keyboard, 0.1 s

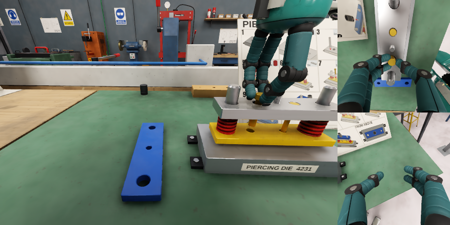R 505 77 54, 29 69 66, 91 1 -41, 44, tips 0 -31 146, 12 30 147, -12 30 147. L 153 72 221, -1 100 1, -4 1 -100, 8, tips 0 12 145, 12 -15 146, -12 -12 147. Base. Head 46 26. Camera 1052, 0 44 90, 100 0 0

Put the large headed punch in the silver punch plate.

R> a12 r2 s3 k1 q1 z28 thumb 0 -9 0 index 0 8 0 middle 0 9 0 L> x8 thumb 0 2 1 index 0 -2 1 middle 0 -1 1
